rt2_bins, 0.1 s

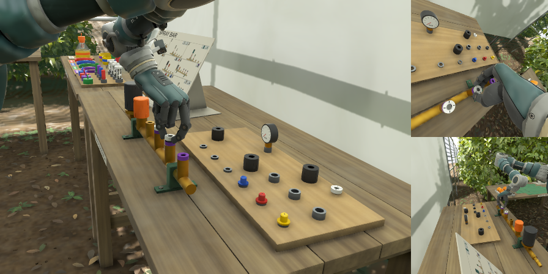R 398 -153 107, -1 0 -100, 53 -85 0, 15, tips 14 31 124, 24 59 125, 6 62 125, -10 43 56, -22 42 51. Base. Camera 94 -815 369, 48 81 -34, 87 -49 4

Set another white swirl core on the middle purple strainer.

0 128 128 126 128 128 128 255 128 128 128 128 128 128 128 128 128 128 128 128 128 128 128 128 128 128
